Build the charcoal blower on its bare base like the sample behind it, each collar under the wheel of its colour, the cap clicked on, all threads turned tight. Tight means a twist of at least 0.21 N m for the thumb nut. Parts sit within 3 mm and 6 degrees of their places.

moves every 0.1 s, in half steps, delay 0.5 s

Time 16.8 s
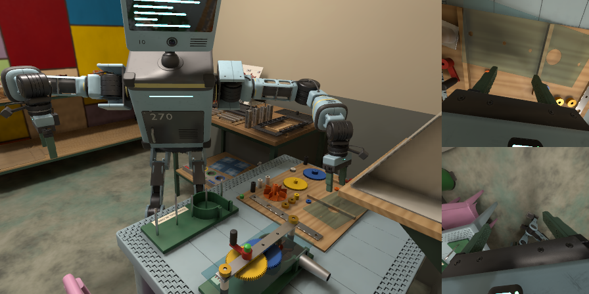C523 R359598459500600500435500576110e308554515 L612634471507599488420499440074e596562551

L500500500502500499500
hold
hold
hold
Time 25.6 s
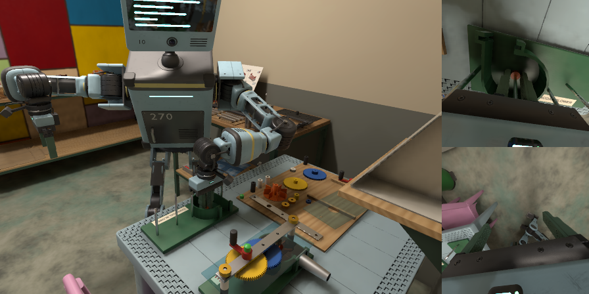C523 R359598459500600500435500576110e308554515 L491643445499600499427499432029e557588486

L500442500e505468491
L503418501e506456489
L508406503e509454491
L517406508
L547434520502498499500
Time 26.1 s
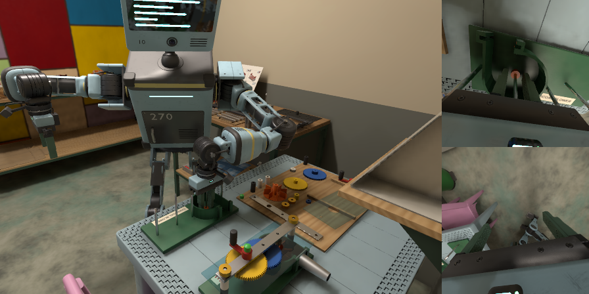C523 R359598459500600500435500576110e308554515 L491641445499600499427499432030e557587486

L578464534502496499500
L593490543500496500500
L596504544500496500500
L595512542
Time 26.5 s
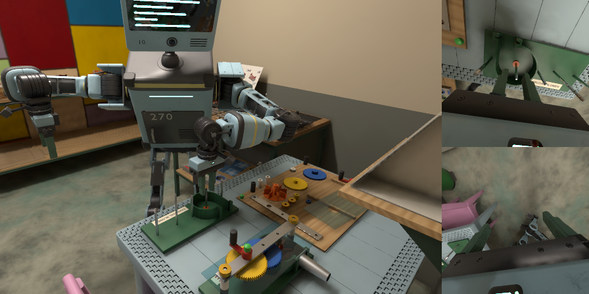C523 R359598459500600500435500576110e308554515 L492623445499600499427499432030e558579484

L594516540502498499500
L595518542502496499500e559484587
L595520542500496500500
L595522542500496500500
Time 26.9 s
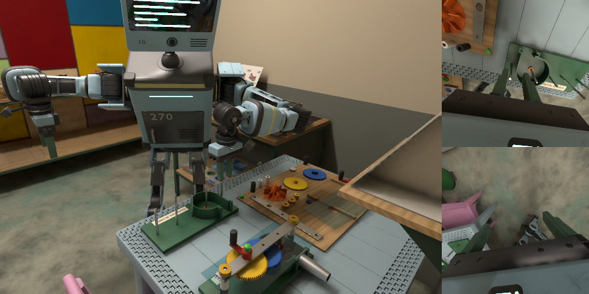C523 R359598459500600500435500576110e308554515 L509616453499600499429499430030e570575493

L592524541
L587524539499498498500
L581526535499496498500
L558524526
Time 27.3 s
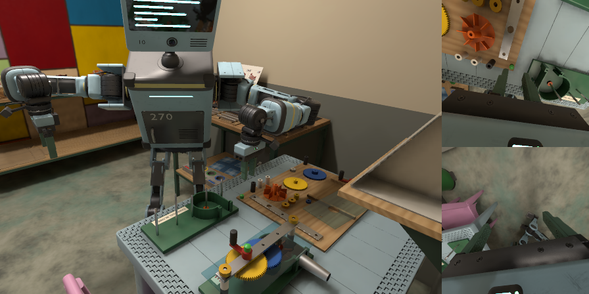C523 R359598459500600500435500576110e308554515 L529620462499600500430499428030e585573511

L534522515
L513514505
hold
L500500500
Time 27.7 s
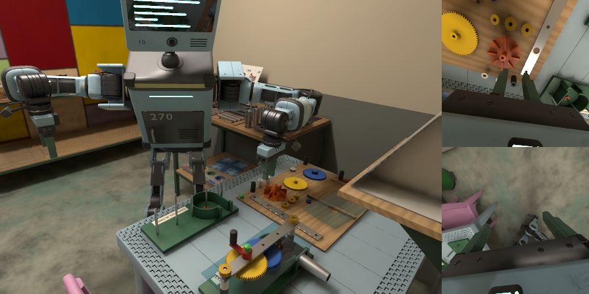C523 R359598459500600500435500576110e308554515 L549625470500600499432499427030e593569531

hold
hold
L500512500
L500524500
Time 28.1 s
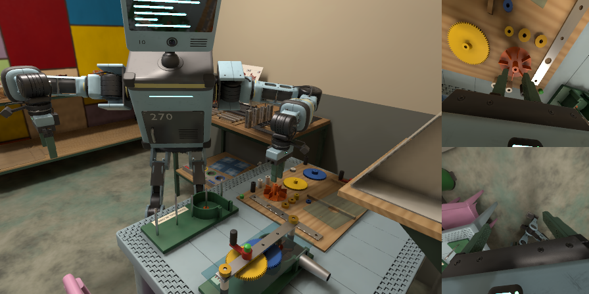C523 R359598459500600500435500576110e308554515 L555629473500600499433499426030e595567539

L500530500
L499528498
L500526500
L500522500
L500516500
L500510500
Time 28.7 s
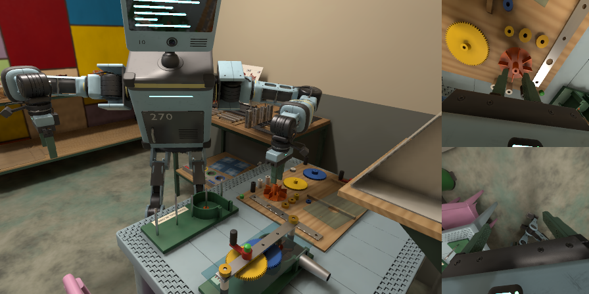C523 R359598459500600500435500576110e308554515 L555631473500600499433500426030e595568539

L500504500
hold
hold
L500500500500500500479
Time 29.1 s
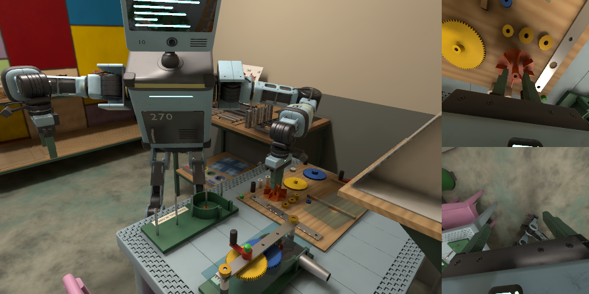C523 R359598459500600500435500576110e308554515 L555637473500600499433500426030e595569538

hold
hold
hold
hold
hold
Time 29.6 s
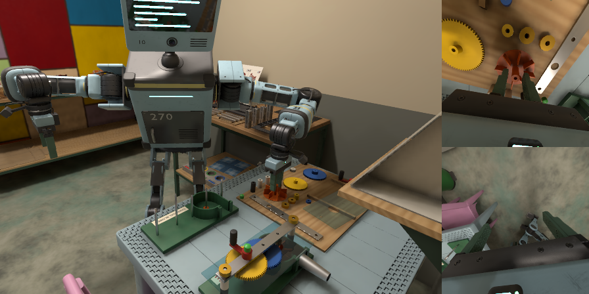C523 R359598459500600500435500576110e308554515 L555638473500600499433500426030e595570538

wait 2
L500486500
L497468499
L482444491
L463428482
L439428473502502499500e487498440
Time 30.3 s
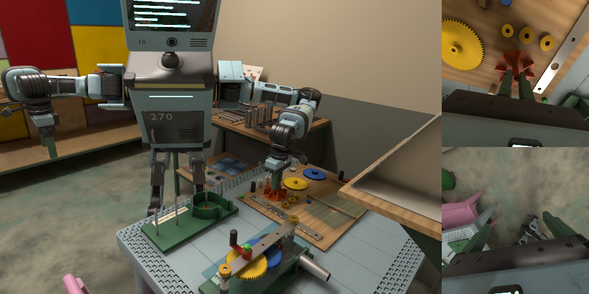C523 R359598459500600500435500576110e308554515 L555638473500600499433500426015e595570538

L422440466502504499500
L412448459500504500500
L409456461501504502500
L408460459
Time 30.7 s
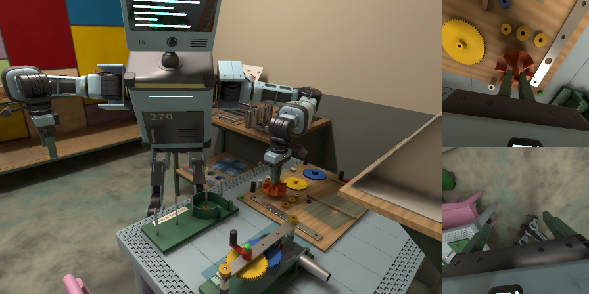C523 R359598459500600500435500576110e308554515 L553629472500600499433499426015e595569538

L407464457500504500500
L405466458e439496407
L405468458498504501500e432490412
L404474456e431478420
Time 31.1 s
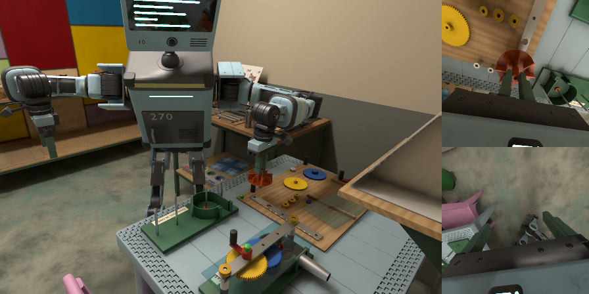C523 R359598459500600500435500576110e308554515 L535616464500600500431500428015e590570522

L403484459500504500500e428472426
L411504460e429486438
L425524467498502501500e436506453
L453534480e465518477
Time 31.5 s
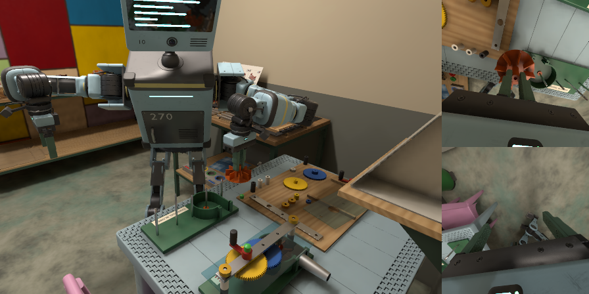C523 R359598459500600500435500576110e308554515 L515608455500600500429500430015e578571501

L481532491e485516492
L497520499
hold
hold
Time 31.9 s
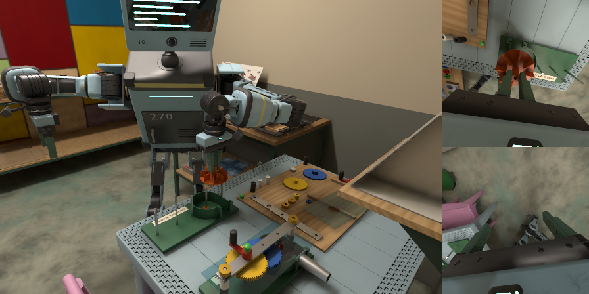C523 R359598459500600500435500576110e308554515 L495607447500600500427500431015e563567485

hold
hold
L502504499500502500500
L502508499
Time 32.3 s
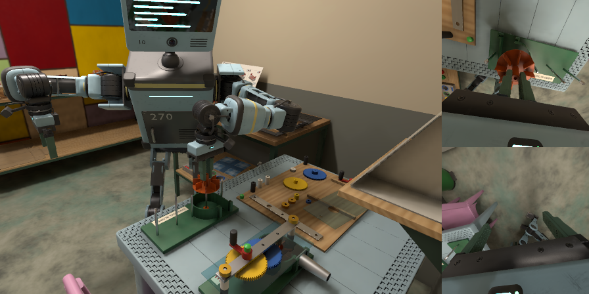C523 R359598459500600500435500576110e308554515 L491613445500600499427499432015e557570481

L500510500
L500510500
L500510500
L500508500
L500506500
hold
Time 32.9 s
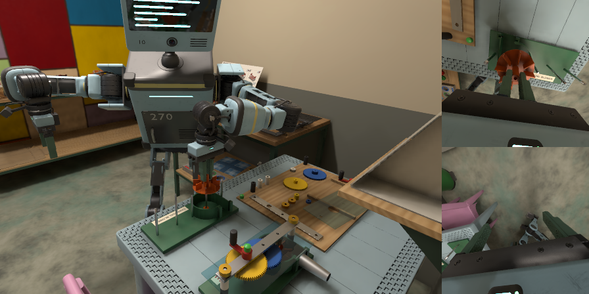C523 R359598459500600500435500576110e308554515 L491613445500600499426499432015e558570482

hold
L500506500503500501510
L500506500503500501507
L500504500500500500500
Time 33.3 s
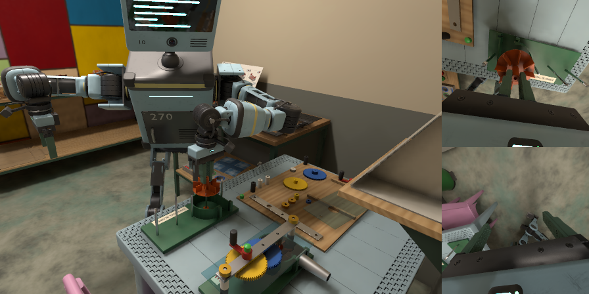C523 R359598459500600500435500576110e308554515 L491615445500600499426499432015e558571482

hold
hold
hold
L500494500
L500484500
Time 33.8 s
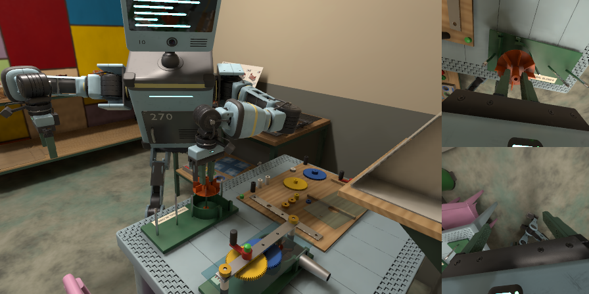C523 R359598459500600500435500576110e308554515 L491616445500600500426500432022e558571482

L502476499
L500476500
L500484500
L500492500
hold
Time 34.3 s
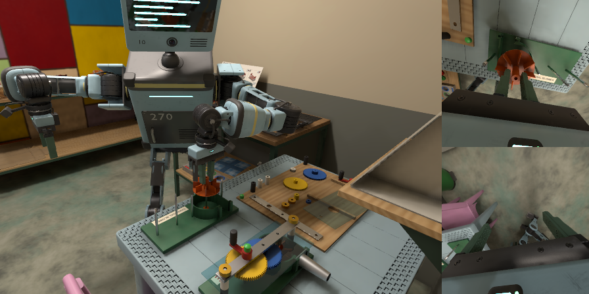C523 R359598459500600500435500576110e308554515 L491615445500600500426500432022e558571482

hold
hold
L500502500500500500488
hold
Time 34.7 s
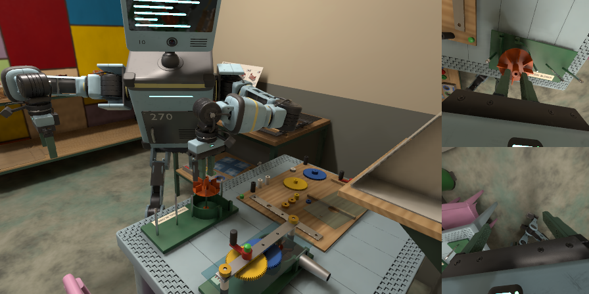C523 R359598459500600500435500576110e308554515 L491611445500600500426499432022e558569482

hold
hold
hold
hold
L500502500
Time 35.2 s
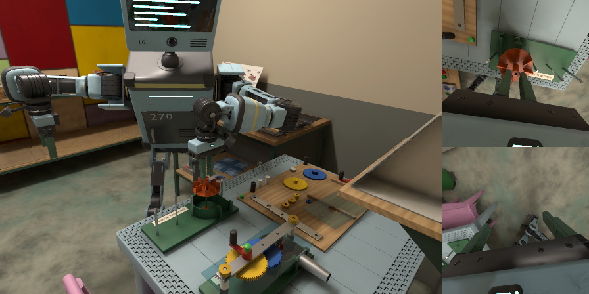C523 R359598459500600500435500576110e308554515 L491611445500600500426499432011e558569482

L500504500
L500508500
L500510500
L500516500
L500526500
L500538500
L500550500
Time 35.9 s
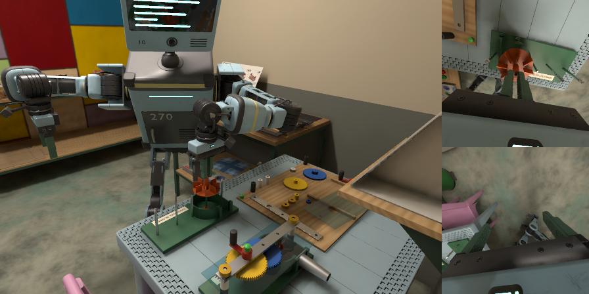C523 R359598459500600500435500576110e308554515 L491611445500600500426499432010e558569482

L500556500
L500558500
L500558500e500520504
L500560500
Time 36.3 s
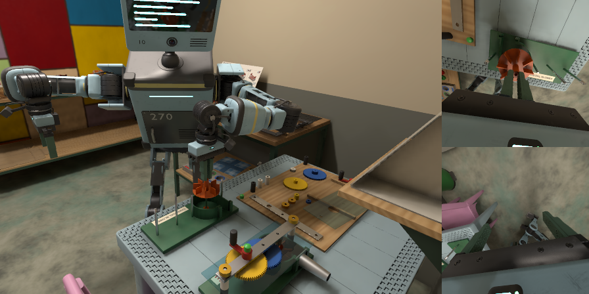C523 R359598459500600500435500576110e308554515 L491613445500600499426499432010e558570482

L500554500
L500546500
L500536500
L500532500
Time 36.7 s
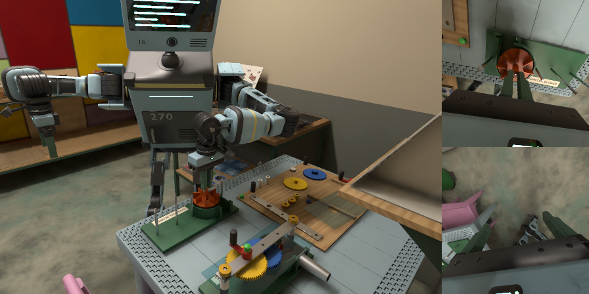C523 R359598459500600500435500576110e308554515 L491623445500600499427499432010e558575483

hold
L500534500
L500526500
L500514500
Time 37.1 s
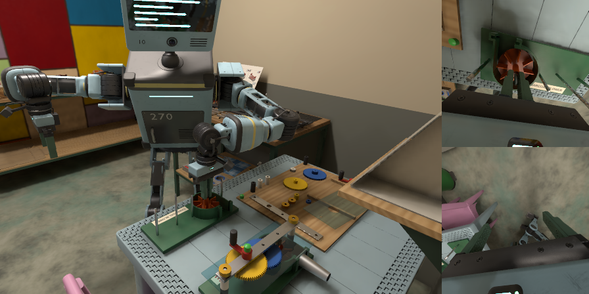C523 R359598459500600500435500576110e308554515 L491630445500600499427499432010e558578483

L500510500
L500508500
hold
hold
L500502500500500500523
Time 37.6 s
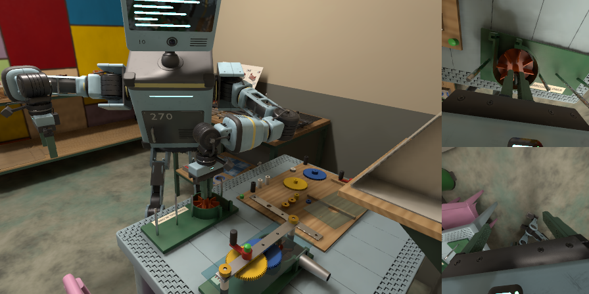C523 R359598459500600500435500576110e308554515 L491630445500600499427499432010e558578483

L500494500
L500482500
L502468499
L509448505
L518434514
L544444532500498500500
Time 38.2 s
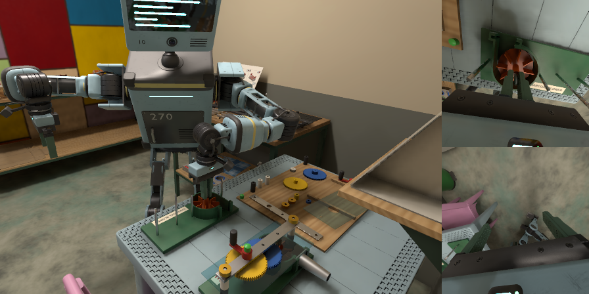C523 R359598459500600500435500576110e308554515 L491630445500600499427500432016e558578483

L566470551500496500500e568480550
L579492560500496500500e574488564
L580504562502496499500e572498572
L580514562503496501500e570500582
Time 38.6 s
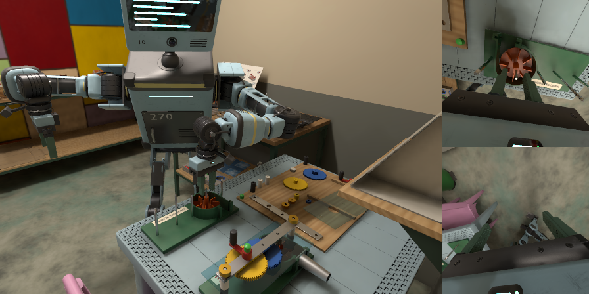C523 R359598459500600500435500576110e308554515 L492623445500600499427500432033e559575483

L580520562502496499500e565494587
L579524560502496499500
L576528559500496500500
L569536554500496500500
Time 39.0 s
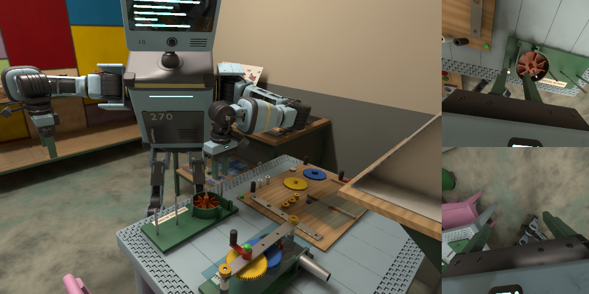C523 R359598459500600500435500576110e308554515 L502615453500600499428499431033e571571493

L559542545500496500500
L537540527
L517530512
L505516502
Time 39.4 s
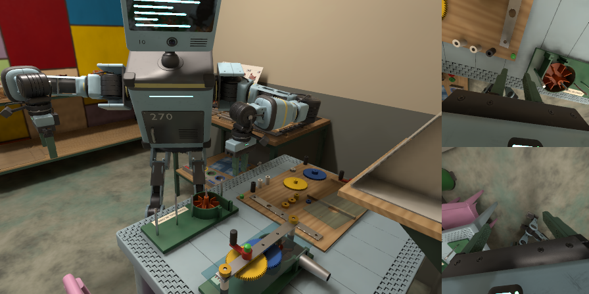C523 R359598459500600500435500576110e308554515 L522619468500600500430500428033e585570511

hold
hold
hold
hold
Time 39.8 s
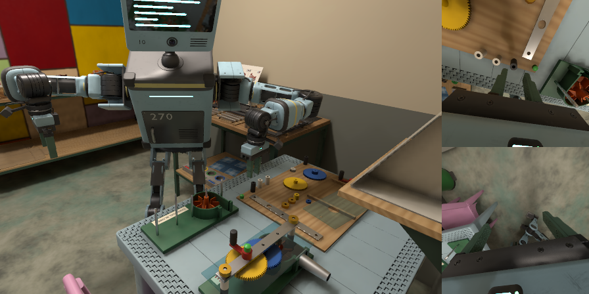C523 R359598459500600500435500576110e308554515 L534628477500600499432499427033e592570528

L500512500502498499500
L498526501
L497534499
L499536498
L500532500
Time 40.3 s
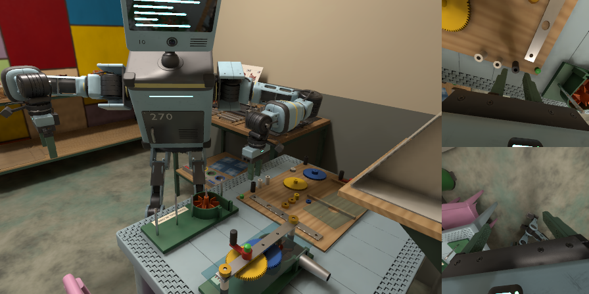C523 R359598459500600500435500576110e308554515 L535630478500600499432499427033e593570529

L501528502
L500520500
L500512500
hold
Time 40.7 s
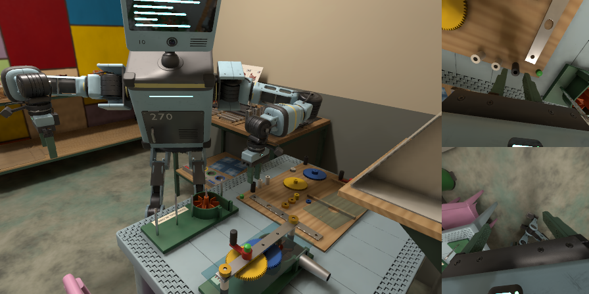C523 R359598459500600500435500576110e308554515 L534634478500600500433500426033e592572528

hold
hold
L500500500500500500477
hold
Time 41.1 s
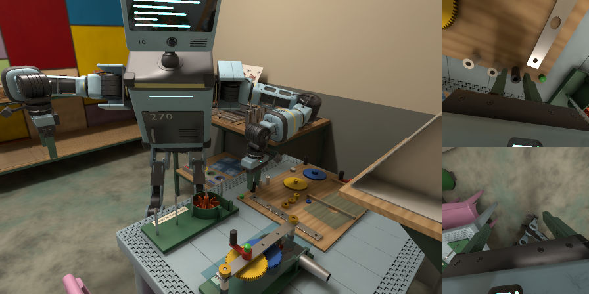C523 R359598459500600500435500576110e308554515 L535640478500600500433500426033e592574528

hold
hold
hold
hold
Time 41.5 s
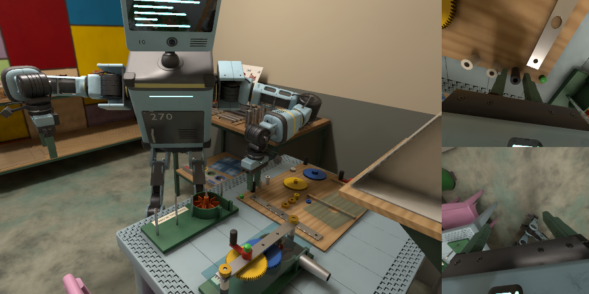C523 R359598459500600500435500576110e308554515 L535641478500600500433500426033e592574528

L500486500
L500466500
L499436498
L493416494
L472416478e489478459
L449428458
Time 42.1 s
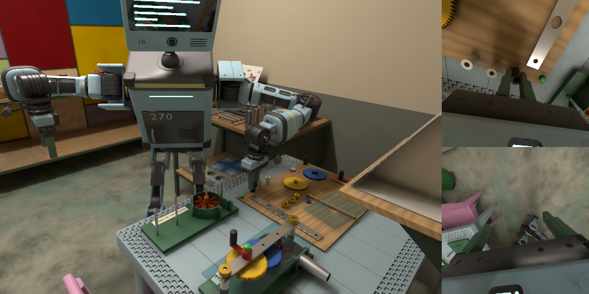C523 R359598459500600500435500576110e308554515 L535641478500600500433500426018e592574528

L433444441500502500500
L423460435
L418472433500502500500
L417478431500504500500
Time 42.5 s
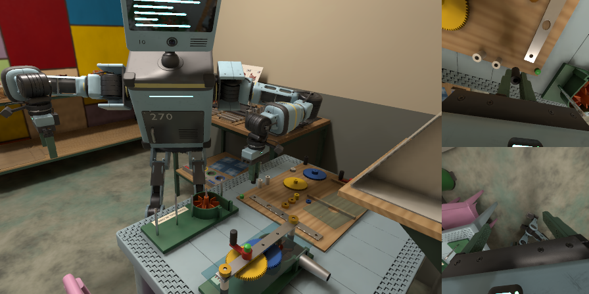C523 R359598459500600500435500576110e308554515 L534628477500600500433500426018e592571528

L417480431
L417482431500502500500e426490422
L417482431500502500500
L418484433498502501500
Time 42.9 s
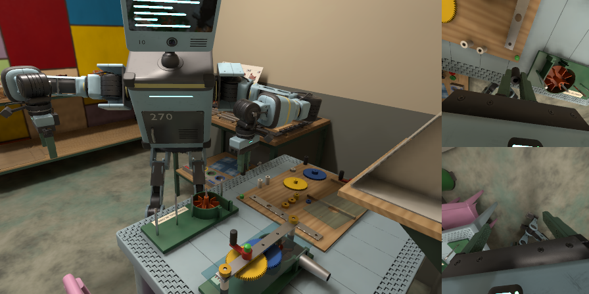C523 R359598459500600500435500576110e308554515 L520616466500600500432500427018e584569509

L417484431498504501500
L419482430
L416482429
L416486429498502501500
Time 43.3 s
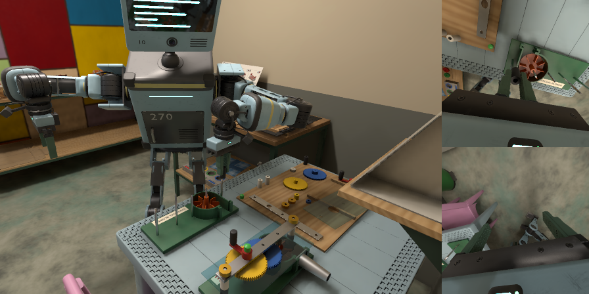C523 R359598459500600500435500576110e308554515 L502611451500600501431501428018e568569489

L417492431498504501500e393476466
L417500431
L423516435498502501500
L433532443
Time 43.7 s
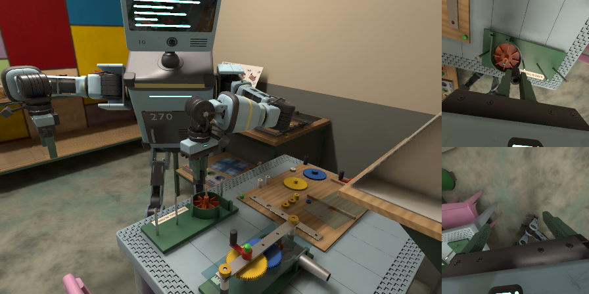C523 R359598459500600500435500576110e308554515 L484607436500600501429501430018e548567476

L460538461498502501500
L484536481
L497522495
L502508499
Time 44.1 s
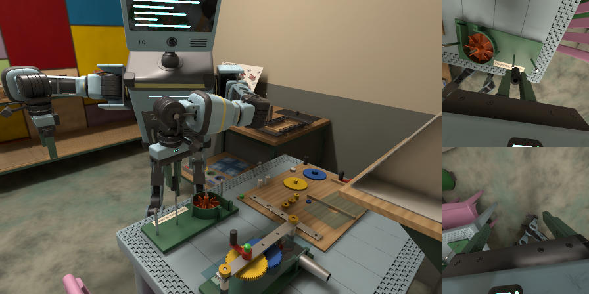C523 R359598459500600500435500576110e308554515 L468605423500600501428501431018e525562469

hold
hold
hold
L502504499
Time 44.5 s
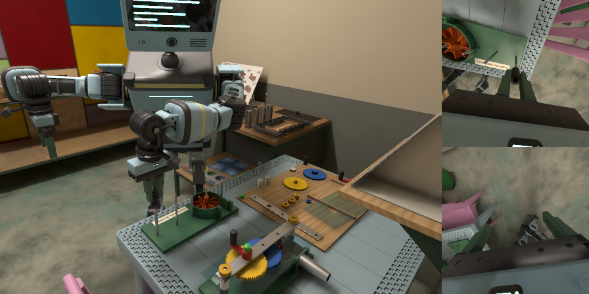C523 R359598459500600500435500576110e308554515 L456612413500600501427501432018e509564468

L502508499
L500508500
L500508500
L500510500
L500510500500502500500
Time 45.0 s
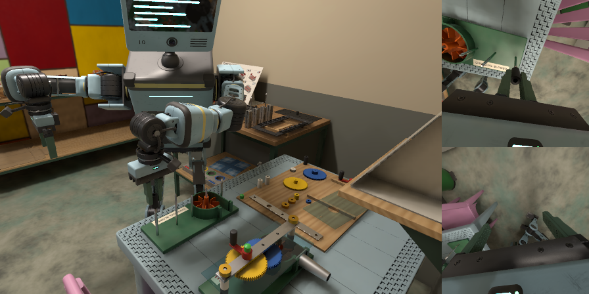C523 R359598459500600500435500576110e308554515 L456613413499600501427500432018e509565468

L500508500
L500508500
hold
hold
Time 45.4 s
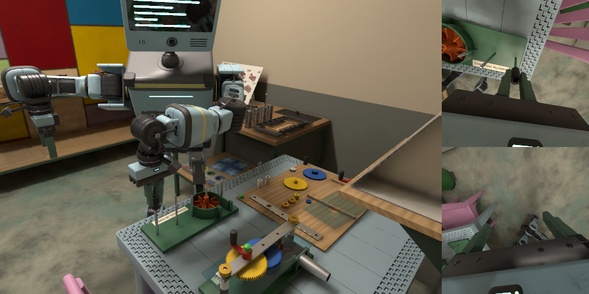C523 R359598459500600500435500576110e308554515 L456615413499600501427500432018e509566468

hold
L500514500
L500530500
L500548500
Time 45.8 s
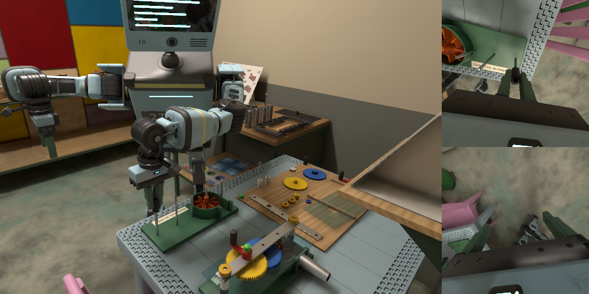C523 R359598459500600500435500576110e308554515 L456617413499600501426500432018e509567468

L500560500
L500566500
L500566500e495526504
L500550500
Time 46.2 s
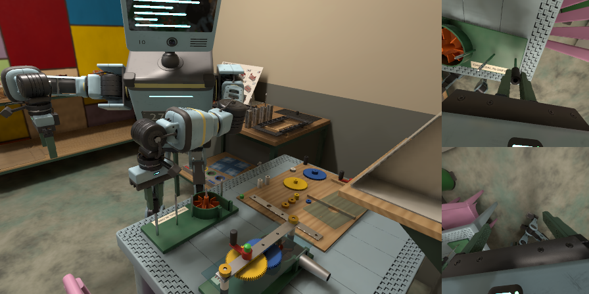C523 R359598459500600500435500576110e308554515 L456618413499600501426500432018e509567468

L500532500
L500518500
L498510501
L498504501
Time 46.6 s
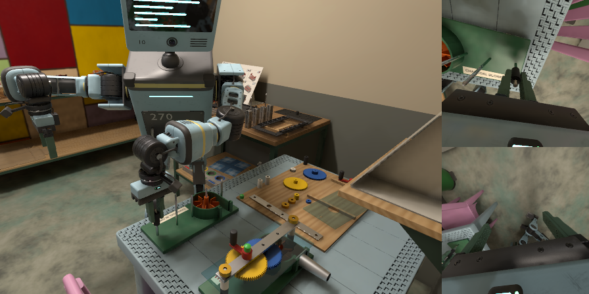C523 R359598459500600500435500576110e308554515 L456630413500600501426500432018e508574469

L500502500
hold
hold
L500502500500500500515
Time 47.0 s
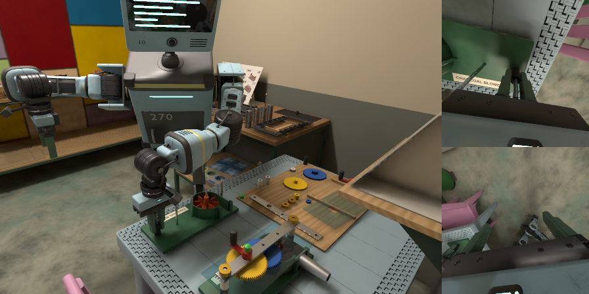C523 R359598459500600500435500576110e308554515 L456638413500600501426500432018e507577470

L500500500
hold
hold
L500492500
L500478500
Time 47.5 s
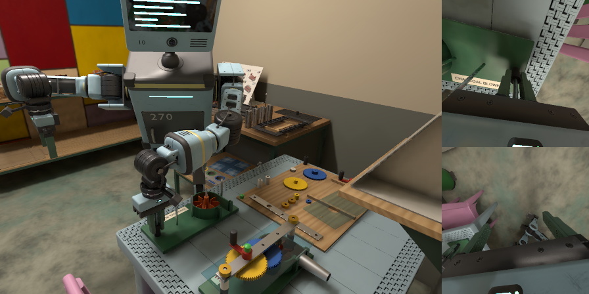C523 R359598459500600500435500576110e308554515 L456639413500600501426500432018e507577470

L500452500
L500424500
L506406504500498500500
L517402512500494500500
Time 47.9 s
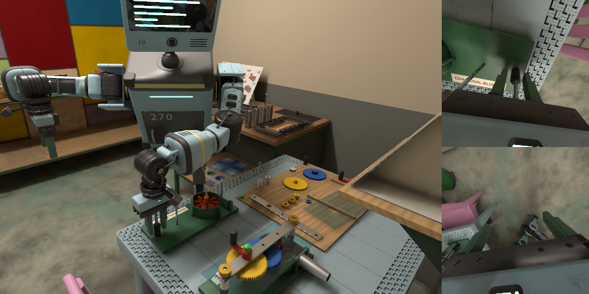C523 R359598459500600500435500576110e308554515 L456639413500600501426500432033e507577470

L535420528500490500500e561462498
L562448548500484500500
L580474562500478500500
L588492569502474499500
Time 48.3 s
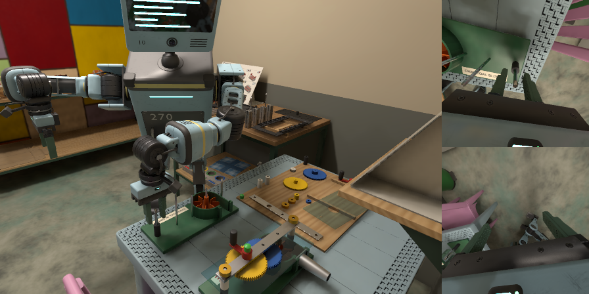C523 R359598459500600500435500576110e308554515 L456626413499600500426500432033e509573469

L586502570502474499500
L586506570502476499500e605510539
L586510570503476501500e599508546
L588510569503474501500
